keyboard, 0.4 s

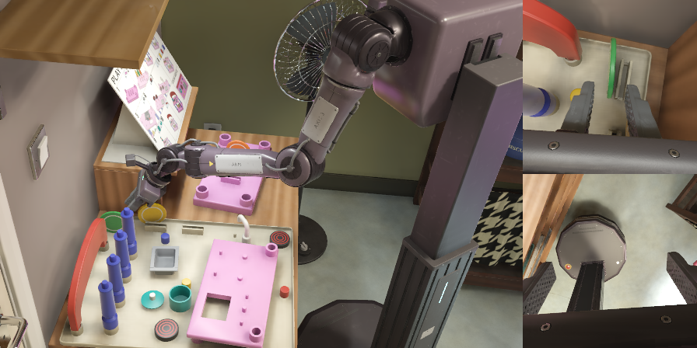R 403 775 1620, 0 100 0, 85 0 53, 110. L -281 1129 1216, -59 81 -4, -7 0 100, 30. Base. Camera 1995, 4 63 77, 100 -7 0

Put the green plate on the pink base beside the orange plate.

L> a5 f6 w1
